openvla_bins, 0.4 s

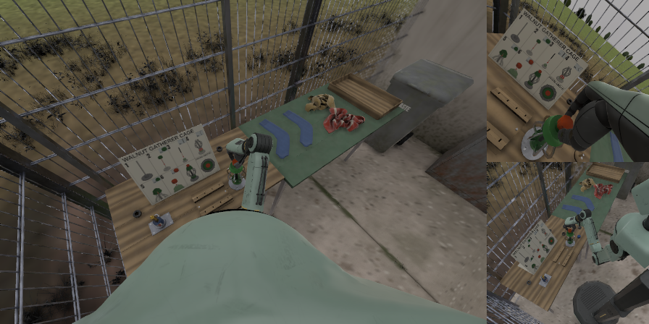R -36 -3 854, 0 56 83, -65 -63 42, 12, tips 19 34 148, 20 78 150, 9 53 81, -13 49 73. Base. Camera 929, 0 -56 -83

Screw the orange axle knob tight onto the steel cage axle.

128 128 128 128 150 161 0 128 128 128 128 128 128 128 128 125 128 129 126 128 128 128
